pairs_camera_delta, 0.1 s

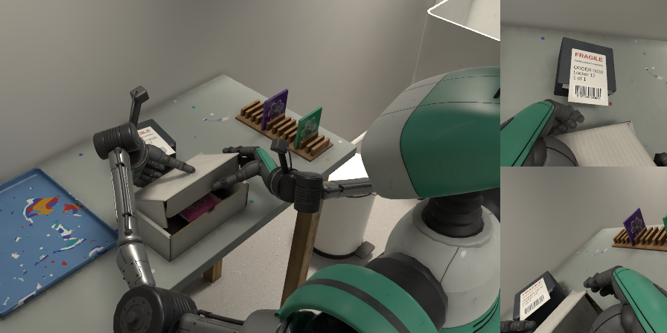R -56 4 1219, -92 16 35, 19 -61 77, 96, tips 15 -10 123, 21 104 125, 4 106 125, -12 107 122, -28 104 102. L -160 6 1204, 70 32 64, 68 -1 -74, 94, tips 15 8 124, 21 -102 125, 3 -101 126, -13 -102 122, -28 -101 104. Base. Camera 1732, 8 -77 -63

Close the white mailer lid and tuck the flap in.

R: position x=+0 y=+0 z=+2 rotation rx=+0.0 ry=+0.3 rz=+0.3 grip=-10 thumb thumb_x=+3 thumb_y=+5 thumb_z=+1 index index_x=+0 index_y=+2 index_z=+0 middle middle_x=+0 middle_y=+0 middle_z=+0 ring ring_x=+0 ring_y=-1 ring_z=+0 little little_x=+0 little_y=+1 little_z=+0 | L: position x=+2 y=+4 z=+2 rotation rx=+0.2 ry=-0.1 rz=+0.1 grip=+2 thumb thumb_x=-6 thumb_y=+2 thumb_z=-1 index index_x=+0 index_y=-2 index_z=+0 middle middle_x=+1 middle_y=-2 middle_z=+0 ring ring_x=+0 ring_y=-2 ring_z=+0 little little_x=-2 little_y=-3 little_z=-2 | base forward=+0 left=+0 turn_left=+0.0
